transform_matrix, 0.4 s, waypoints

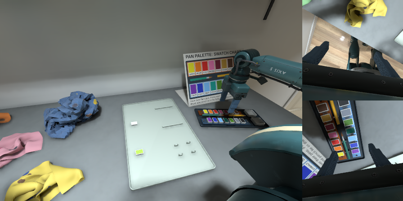R 337 -574 118, -1 0 -100, -85 52 1, 75. L 283 210 283, 0 0 -100, 0 -100 0, 110. Base. Head -30 36. Camera 105 -44 478, 70 -40 -59, -50 -87 0
right matrix: -0.520 -0.854 -0.006 0.337 -0.854 0.520 0.000 -0.574 0.003 0.005 -1.000 0.118; gripper: 0.075
left matrix: 1.000 0.002 0.001 0.283 0.002 -1.000 -0.001 0.210 0.001 0.001 -1.000 0.283; gripper: 0.110
base: 0.000 0.000 0.000
head: -0.523 0.629

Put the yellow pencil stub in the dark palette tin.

right matrix: -0.520 -0.854 -0.006 0.337 -0.854 0.520 0.002 -0.574 0.002 0.006 -1.000 0.118; gripper: 0.110
